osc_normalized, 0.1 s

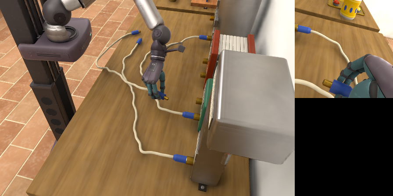R 522 -219 115, 26 -17 -95, -49 -87 2, 19, tips 15 30 124, 24 64 125, 7 64 125, -10 43 56, -22 42 51. Base. Camera 544 -916 803, -7 70 -71, 99 10 0

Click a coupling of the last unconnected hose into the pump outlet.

[0.106, 0.062, -0.034, 0.006, -0.004, 0.094, 0.92, 0.000, 0.000, 0.000, 0.000, 0.000, 0.000, 0.000, 0.000, 0.000, 0.000, 0.000, 0.000, 0.000, 0.000, 0.000, 0.000, 0.000, 0.000]
